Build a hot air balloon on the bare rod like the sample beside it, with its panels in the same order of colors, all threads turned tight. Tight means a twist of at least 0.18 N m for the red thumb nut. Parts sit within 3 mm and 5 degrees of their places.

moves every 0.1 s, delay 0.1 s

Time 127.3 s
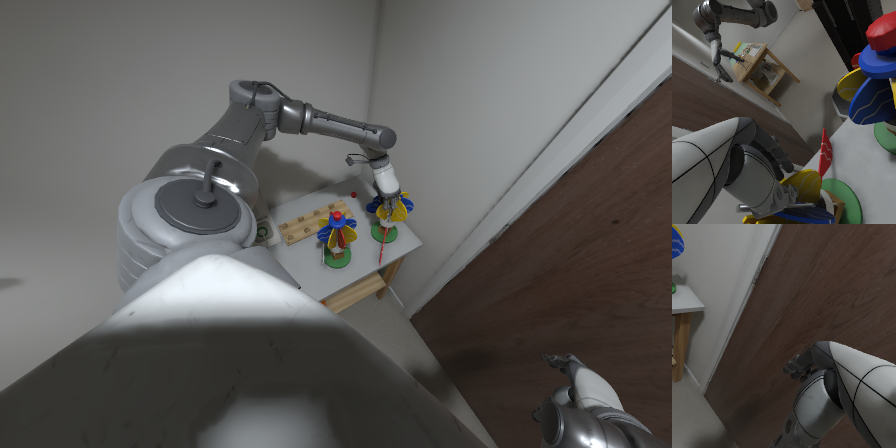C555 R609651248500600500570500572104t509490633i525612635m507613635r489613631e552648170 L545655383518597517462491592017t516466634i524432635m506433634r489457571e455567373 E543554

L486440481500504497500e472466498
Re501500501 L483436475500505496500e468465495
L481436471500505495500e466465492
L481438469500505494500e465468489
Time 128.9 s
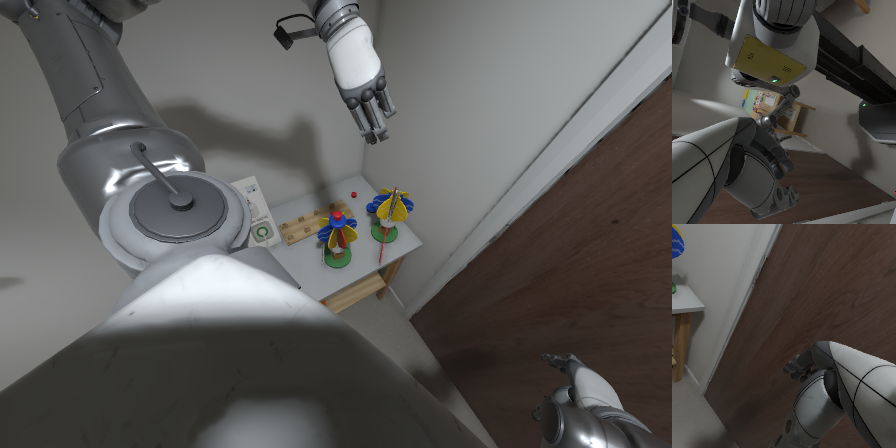C555 R610651249500600500570500572104t509490633i525612635m507613635r489613631e553648170 L518559343548587511485496599019t516467634i525432635m506432635r489457571e409521351 E543554

hold
hold
hold
hold
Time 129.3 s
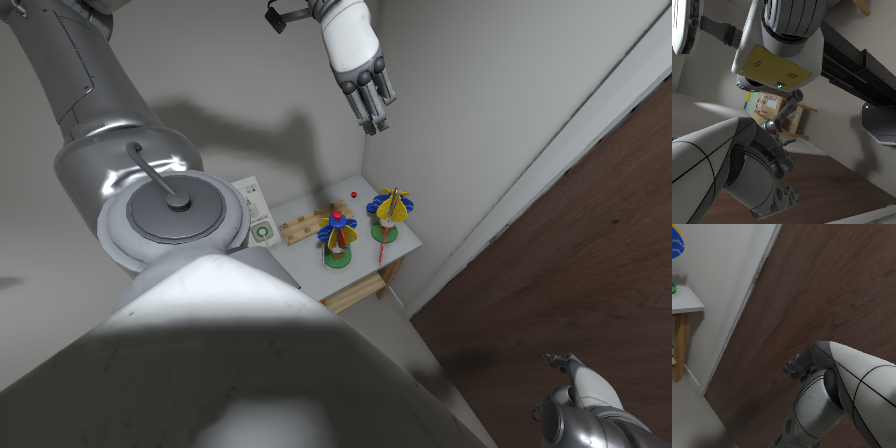C555 R610651249500600500570500572104t509490633i525612635m507613635r489613631e553648170 L517555341549587510486497599019t516467634i525432635m506432635r489457571e408520350 E543554

hold
hold
L500499497
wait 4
Rr500491501
Rr499460495
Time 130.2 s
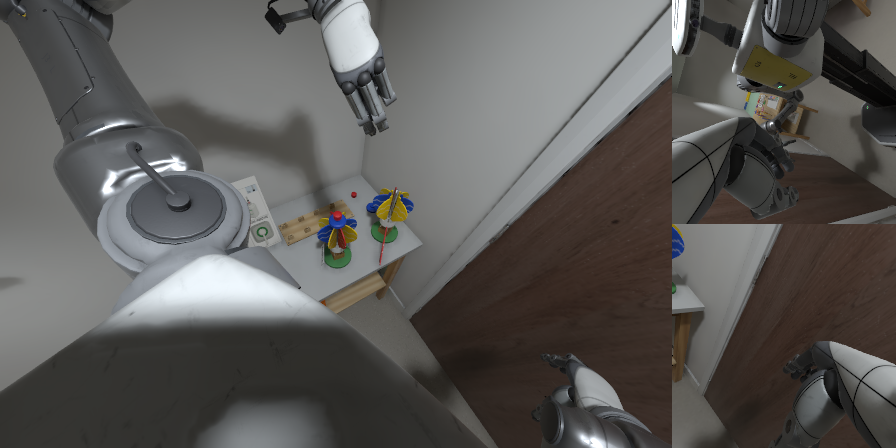C555 R610651249500600500570500572104t509490633i525612635m507613635r489613631e553648170 L517555340549587509486497599019t516467634i525432635m506432635r489457571e408520350 E543554

Ri501500500r500434467
Rr500443446
Rr502471451
Rr501494473
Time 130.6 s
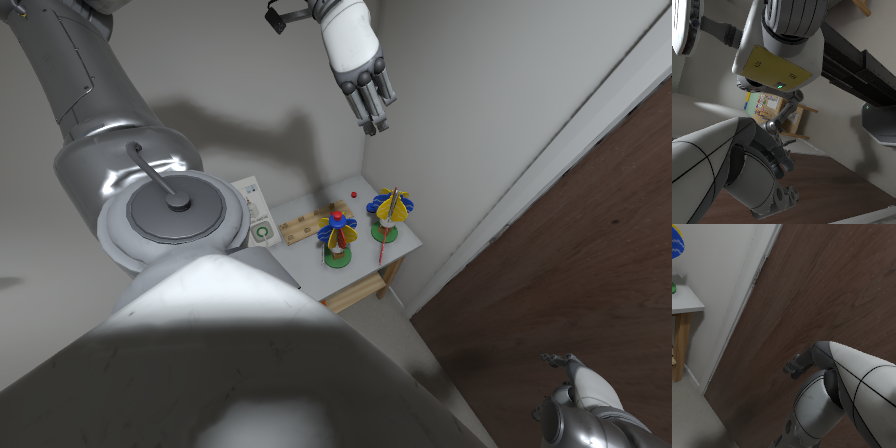C555 R610651249500600500570500572104t509490633i526612635m507613635r488548602e553648170 L517555340549587509486497599019t516467634i525432635m506432635r489457571e408520350 E543554

Rr501500490
Rr500501495
R500501498r500501497 L500500498
R500504498e500505501 L500503498e501502500
